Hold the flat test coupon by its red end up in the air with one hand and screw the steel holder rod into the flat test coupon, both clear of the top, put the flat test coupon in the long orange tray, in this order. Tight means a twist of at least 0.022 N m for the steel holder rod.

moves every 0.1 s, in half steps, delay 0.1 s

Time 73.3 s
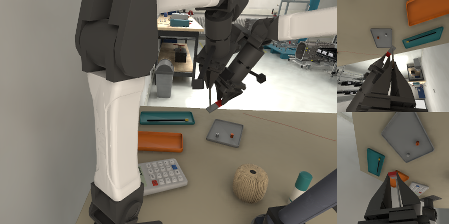C528 R546577414460591512554534423018 L533552392523581554424481562005

R496490502504498502500 L504492500534612571500
L504494500534612573500
R498492504 L504494500534612571500
L502496500534612571500
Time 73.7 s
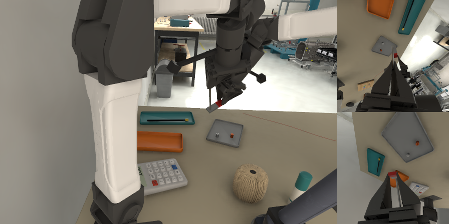C528 R546577414460591512554534423018 L533552392523581554500445583005

L502496500534612571500
L504498500534612573500
L502498500532604569500
L502500500521572547500
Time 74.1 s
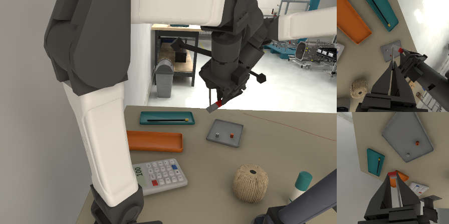C528 R546577414460591512554534423018 L533551392524580555575449542005

hold
hold
hold
L504500498494478484517
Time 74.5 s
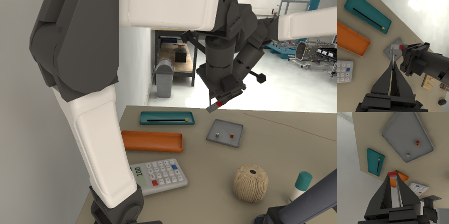C528 R546577414460591512554534423018 L533551392523580555589459521005

L502500500485452466500
L502500502476422447500
L502498500470404433500
L502498498468394427500
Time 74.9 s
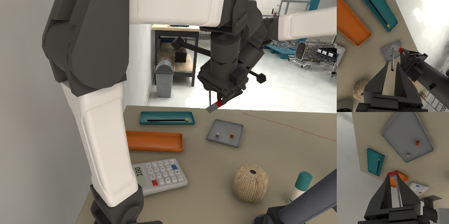C528 R546577414460591512554534423018 L533551392524580555564445554022

L502500498466390425500
L502502498466390425500
L500502500466390425500
L500500500466392427500
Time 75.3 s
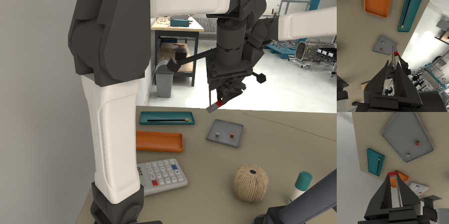C528 R546577414460591512554534423018 L533551392525580554483448584022

L500500500466390427500
L502500500466390427500
L502500500466388425500
L502500502466390425500
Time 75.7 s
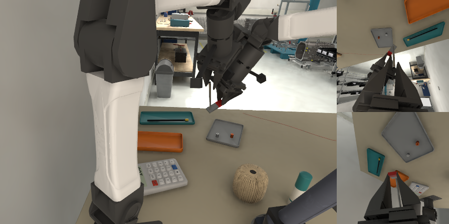C528 R546577414460591512554534423018 L533551392524580554415490552022

L500498502468390425500
L498496500468390425500
L498496498468390425500
L500496500466388425500
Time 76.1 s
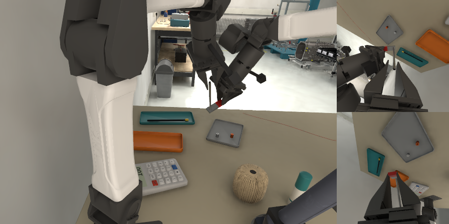C528 R546577414460591512554534423018 L533552392524580554410539482022

L500498500466390425500
L500500502468390425500
L498500500470396429500
L496500502481430453500
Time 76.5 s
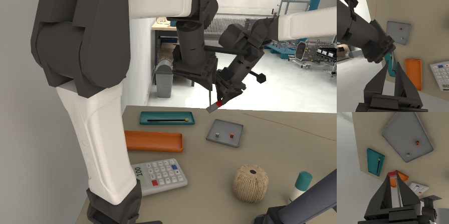C528 R546577414460591512554534423018 L534551392524581554471559425022

L498498502491466476500
hold
hold
L500500498506524516478
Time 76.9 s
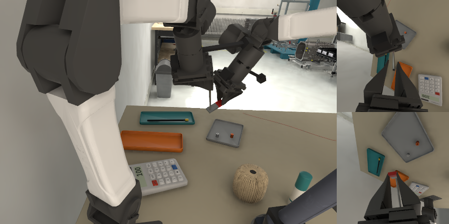C528 R546577414460591512554534423018 L533551392524580554499556417022

L500500498515552534500
L502498498524580553500
L502496500530596565500
L502496500534608571500
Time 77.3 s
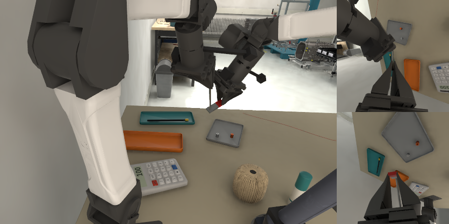C528 R546577414460591512555534424018 L533552392524581554457558431005

L500494502534610571500
L502492502534610573500
L502492502534610573500
L502492502536610573500
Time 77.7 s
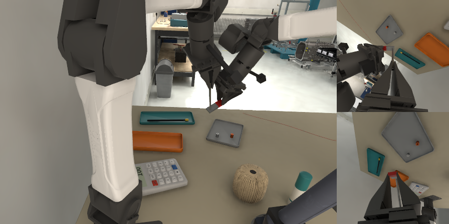C528 R546577414460591512555534424018 L533552392523581554405531495005

L502490502534610571500
L502490502536612573500
L502490502534612571500
L504490502534612571500
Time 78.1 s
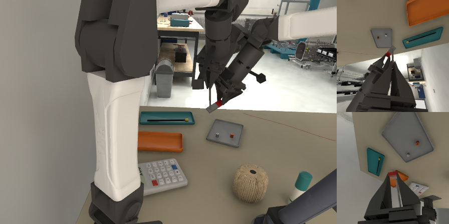C528 R546577414460591512555534424018 L533552392523581554424481562005

L504492502534612571500
L504494502534610571500
L504494502534612571500
L504496502534612571500
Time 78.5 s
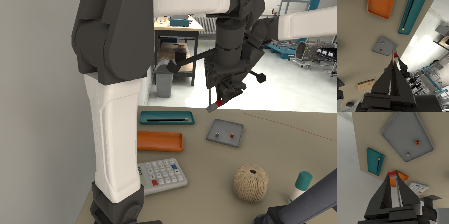C528 R546577414460591512555534424018 L533552392523581554499445583005

L504496500534612571500
L504498500534612571500
L504498500532606569500
L506500498521572545500
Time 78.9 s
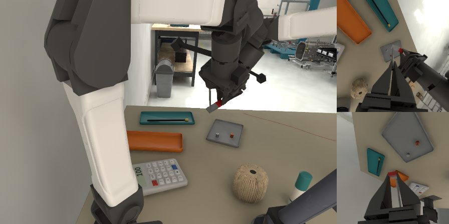C528 R546577414460591512554534423018 L533551392523580555575449543005

L506500498509534522500
hold
hold
L500500500493478482517
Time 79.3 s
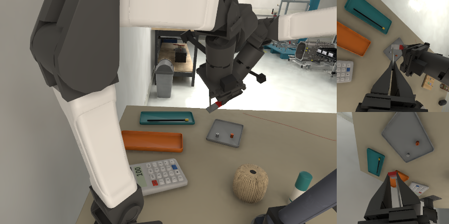C528 R546577414460591512555534423018 L533551392523580555589460521005

L502500500485452464500
L502500500476422445500
L504500500470406435500
L502500498468394427500
